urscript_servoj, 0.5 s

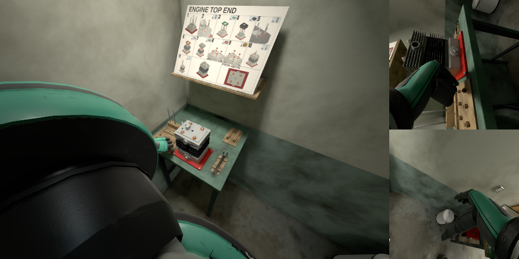R joints 18 73 28 112 78 -103 14, 378 -440 493, 0 0 -100, 100 0 0, 96, tips 15 -12 123, 21 106 124, 4 106 125, -13 107 122, -28 104 102. L joints -32 16 41 95 95 -59 -133, 291 475 37, 63 22 -75, -50 85 -17, 0, tips 21 -44 80, 17 -48 125, 6 -44 74, -10 -40 67, -23 -39 60. Torso joints 405. Base. Head 43 45. Camera 64 56 641, 51 48 -71, 68 -73 -1
servoj([0.3139, 1.2704, 0.4901, 1.9612, 1.3549, -1.7975, 0.2433]) # right
rq_move(0) # right
set_thumb([0.015, -0.012, 0.123]) # right
set_index([0.021, 0.106, 0.124]) # right
set_middle([0.004, 0.106, 0.125]) # right
set_ring([-0.013, 0.107, 0.122]) # right
set_little([-0.028, 0.104, 0.102]) # right
servoj([-0.5628, 0.2825, 0.7086, 1.6563, 1.6532, -1.0228, -2.3127]) # left
rq_move(255) # left
set_thumb([0.021, -0.044, 0.080]) # left
set_index([0.017, -0.048, 0.125]) # left
set_middle([0.006, -0.044, 0.074]) # left
set_ring([-0.010, -0.040, 0.067]) # left
set_little([-0.023, -0.039, 0.060]) # left
set_torso([0.405])
set_base([0.000, 0.000, 0.0000])
set_head([0.7509, 0.7844])

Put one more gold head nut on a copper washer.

servoj([-0.5471, 0.2848, 0.6827, 1.6014, 1.6608, -0.9969, -2.3574]) # left
set_ring([-0.010, -0.040, 0.066]) # left
